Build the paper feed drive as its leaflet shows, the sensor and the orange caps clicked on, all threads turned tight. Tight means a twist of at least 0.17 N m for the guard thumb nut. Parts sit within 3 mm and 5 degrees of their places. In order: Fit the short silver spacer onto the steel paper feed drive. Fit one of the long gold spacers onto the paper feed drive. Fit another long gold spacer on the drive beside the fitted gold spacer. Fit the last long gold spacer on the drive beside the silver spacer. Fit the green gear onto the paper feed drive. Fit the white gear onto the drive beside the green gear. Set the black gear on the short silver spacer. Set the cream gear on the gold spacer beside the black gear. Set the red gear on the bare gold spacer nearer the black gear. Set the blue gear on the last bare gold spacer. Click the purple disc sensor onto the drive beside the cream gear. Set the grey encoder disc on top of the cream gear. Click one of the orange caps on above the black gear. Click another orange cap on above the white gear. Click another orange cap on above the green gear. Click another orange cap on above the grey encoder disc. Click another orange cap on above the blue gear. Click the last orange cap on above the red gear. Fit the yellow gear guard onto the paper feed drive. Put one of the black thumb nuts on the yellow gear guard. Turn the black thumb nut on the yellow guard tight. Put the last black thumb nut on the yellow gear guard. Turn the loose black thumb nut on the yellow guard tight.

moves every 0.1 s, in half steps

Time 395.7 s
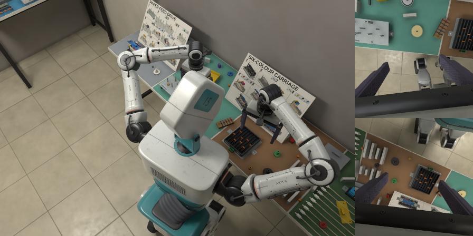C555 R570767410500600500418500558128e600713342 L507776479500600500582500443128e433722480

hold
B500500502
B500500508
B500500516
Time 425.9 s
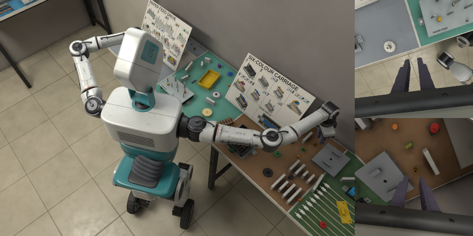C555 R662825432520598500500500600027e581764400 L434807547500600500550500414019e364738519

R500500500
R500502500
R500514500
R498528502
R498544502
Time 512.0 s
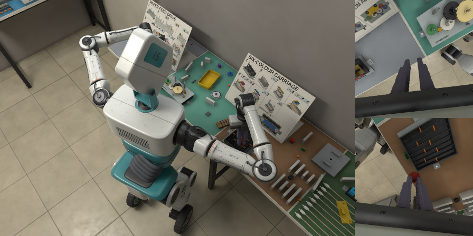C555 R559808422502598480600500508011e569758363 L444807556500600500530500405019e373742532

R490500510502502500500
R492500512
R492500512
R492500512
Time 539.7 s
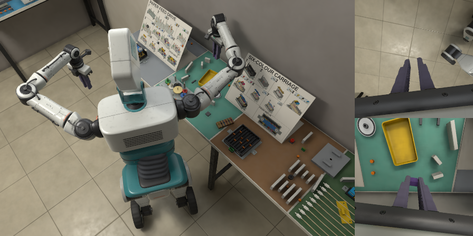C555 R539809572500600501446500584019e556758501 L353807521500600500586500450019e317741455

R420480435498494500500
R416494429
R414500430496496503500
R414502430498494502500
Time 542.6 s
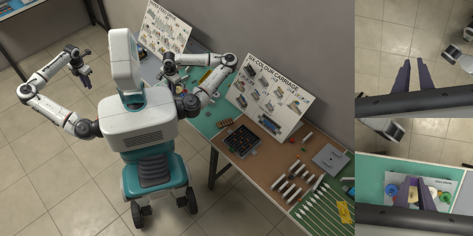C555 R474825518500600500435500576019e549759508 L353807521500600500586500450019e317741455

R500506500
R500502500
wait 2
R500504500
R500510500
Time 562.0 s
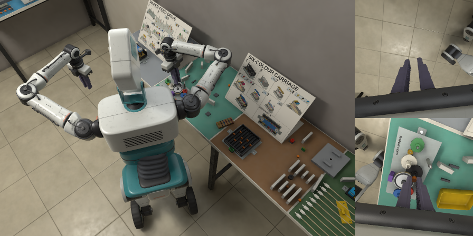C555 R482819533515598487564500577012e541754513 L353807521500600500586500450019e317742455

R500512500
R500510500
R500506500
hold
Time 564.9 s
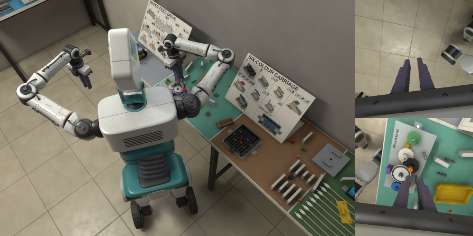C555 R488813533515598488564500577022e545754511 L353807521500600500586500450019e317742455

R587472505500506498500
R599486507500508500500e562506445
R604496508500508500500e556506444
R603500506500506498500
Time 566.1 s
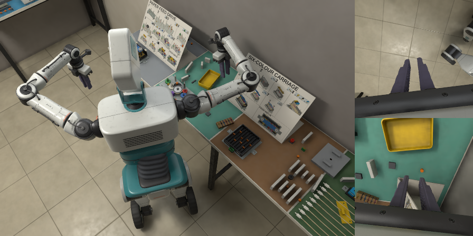C555 R555814538512598484576501565027e571761480 L353807521500600500586500450019e317742455

R558556507
R533556503
R515542501502500500500
R504524501
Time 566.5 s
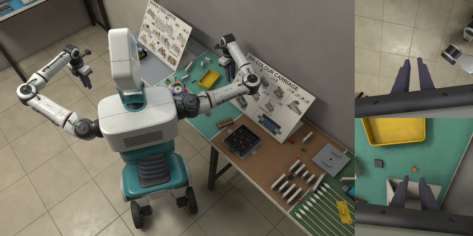C555 R561824538512598484576501565027e572763477 L353807521500600500586500450019e317742455

R500510500
hold
hold
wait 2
R498498500
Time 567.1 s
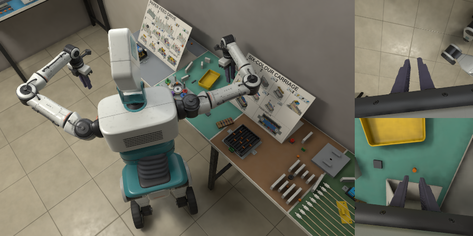C555 R561825539513598485576500565027e572763476 L353807521500600500586500450019e317742455

hold
hold
hold
R500508500
R500518500
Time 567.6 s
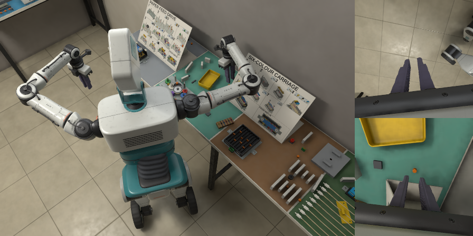C555 R561825539512598485576500565027e572763477 L353807521500600500586500450019e317742455

R500532500
R498542500
R498544500
R500538500
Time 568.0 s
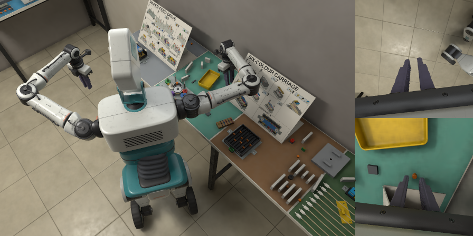C555 R561835539513598484576500565027e572764477 L353807521500600500586500450019e317742455

R500526500
R500516500
R500508500
hold
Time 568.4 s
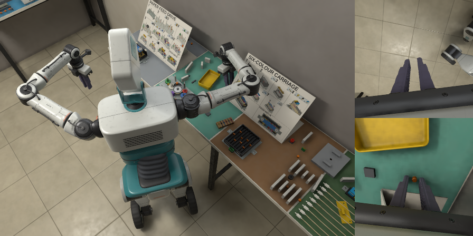C555 R561838539513598485576500565027e572765477 L353807521500600500586500450019e317742455

R500500500
R500500500500500500473
hold
hold
hold
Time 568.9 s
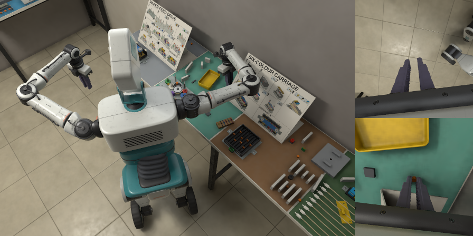C555 R561838539513598485576500565012e572765477 L353807521500600500586500450019e317742455

hold
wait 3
R500486500
R500470500
R500444500
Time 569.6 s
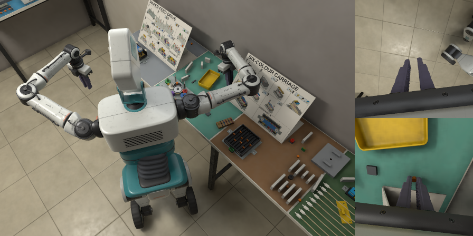C555 R561833538513598485576500565011e572764477 L353807521500600500586500450019e317742455

R496420499
R479408498
R457410498
R430430496498494498500e487478529 Le500500500
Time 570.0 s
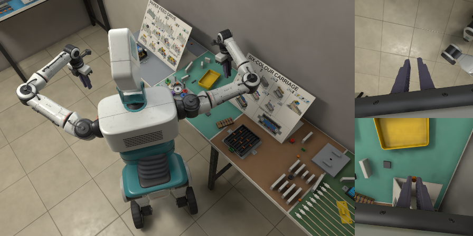C555 R554814538513598486576500565011e571762478 L353807521500600500586500450019e317742455

R409456494498488498500
R399478494500486500500
R393494495498486502500
R391500495498486502500
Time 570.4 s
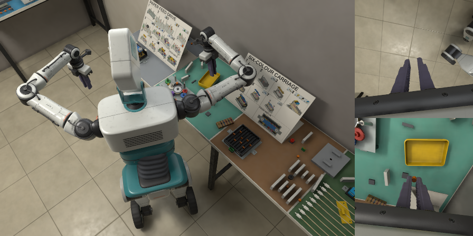C555 R534809537515598486569500572011e567758486 L353807521500600500586500450019e317742455

R389502494500486500500
R389502494500486502500e458480555
R391500495498486502500
R393500495500488502500
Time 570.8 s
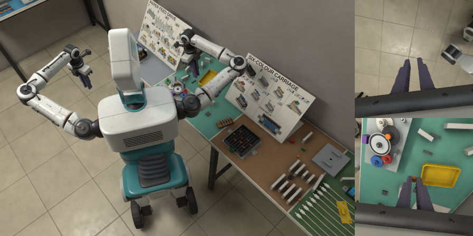C555 R507809536517598488560500580011e558754499 L353807521500600500586500450019e317742455

R391502493500488502500
R391502493500486502500
R393506495500486502500
R403518495498490502500e430492547
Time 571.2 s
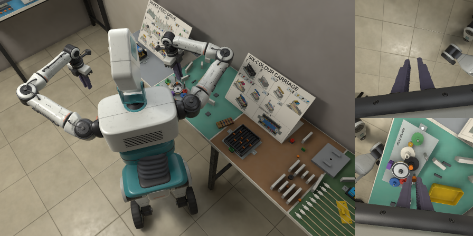C555 R486810534518598490553499585011e543752512 L353807521500600500586500450019e317742455

R420530498500494502500e438498537
R451532500500496502500e462506522
R480528500
R496518499
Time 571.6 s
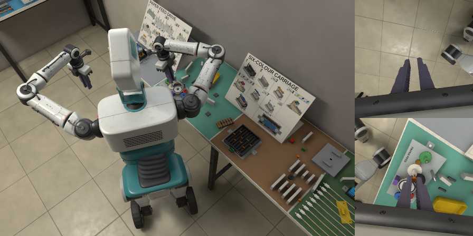C555 R474816534517598490550500587011e534752517 L353807521500600500586500450019e317742455

hold
R500500500
hold
hold
R500504502
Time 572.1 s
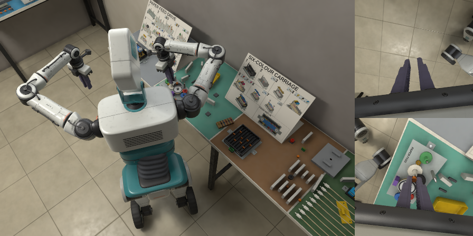C555 R474817533517598490550500587011e534753517 L353807521500600500586500450019e317742455

R500508502
R502512502
R500512502
R500512500
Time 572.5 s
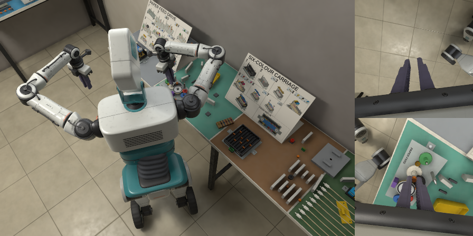C555 R474820534517598490550500587011e534754517 L353807521500600500586500450019e317742455

R500510500
R500506500
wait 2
R500506500
R500512500
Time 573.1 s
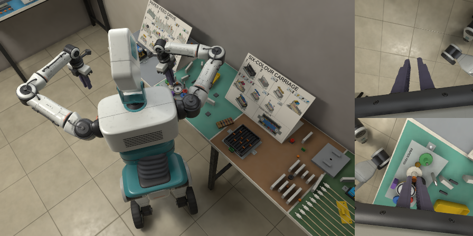C555 R474821534517598490550500587011e534755517 L353807521500600500586500450019e317742455

R500516500
R500520500
R500520500500500500500
hold
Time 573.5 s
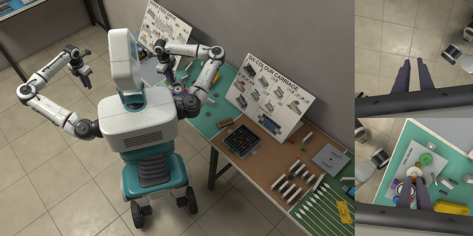C555 R474821534517598490550500587011e534755517 L353807520500600500586500450019e317742455

R500514500
R500506500
R500498500
R500492500
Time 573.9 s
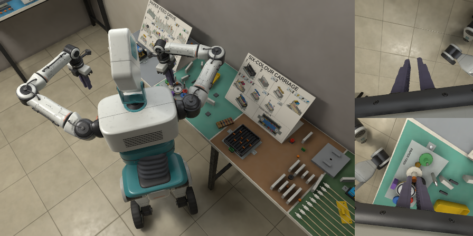C555 R474821534517598490550500587011e534755517 L353807521500600500586500450019e317742455

hold
hold
R500492500500500500510
R500492500500500500508
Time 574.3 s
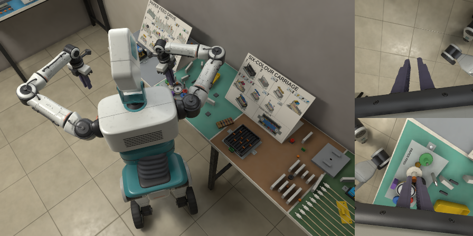C555 R474821534517598490550501587011e534755517 L353807521500600500586500450019e317742455

hold
hold
hold
R500500500
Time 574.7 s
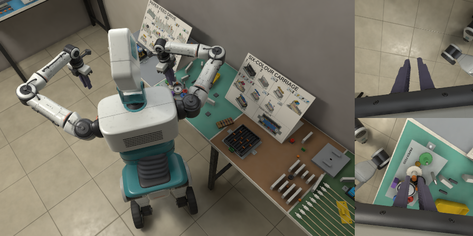C555 R474820534517598490550500587019e534754517 L353807521500600500586500450019e317742455

R500494500
R502482500
R510466500502502502503
R527450501503504504500
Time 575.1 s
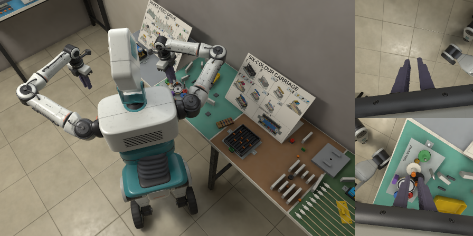C555 R475816534516598491550500586019e535753516 L353807521500600500586500450019e317742455

R547452503506508511500
R562470506512514520500
R569486519517518523500
R567496538517518525500
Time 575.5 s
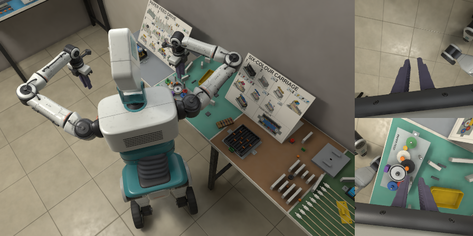C555 R489808537500600500560500580022e552754505 L354807521500600500586500450019e317742455

R556500556519518525500
R544500569521520522500
R536498578521520522500
R529498584523518522500
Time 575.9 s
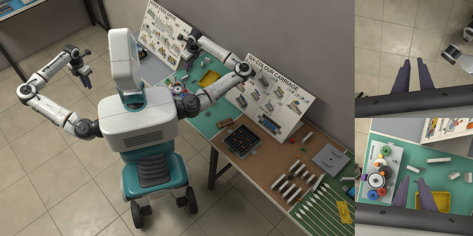C555 R498808551485598514570500572022e563758493 L353807521500600500586500450019e317742455

R526498587525518522500
R524496587524520520500e512502479
R520494590524520520500
R520494590526520519500
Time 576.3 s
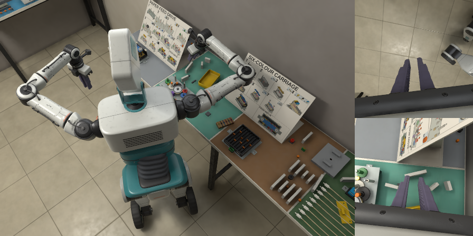C555 R504807573473589537581500559022e566760489 L353807521500600500586500450019e317742455

R520496590528520519500
R520496590530520516500
R520494590530518516500
R520494590530518516500
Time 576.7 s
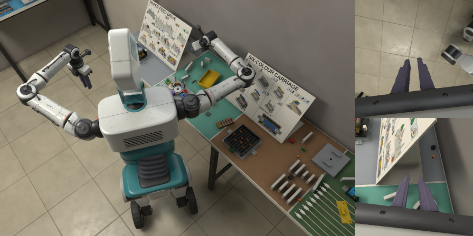C555 R509806592469575558588500547022e567762488 L353807521500600500586500450019e317742455

R522498589529520514500
R522506587529520513500
R518522578524516509500
R515542562515510505500
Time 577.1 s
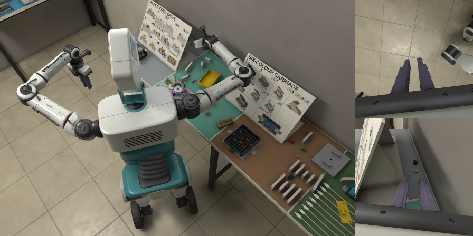C555 R514809610472560575594500535022e565765491 L353807521500600500586500450019e317742455

R508550541507504503500
R502542520
R499526506
hold
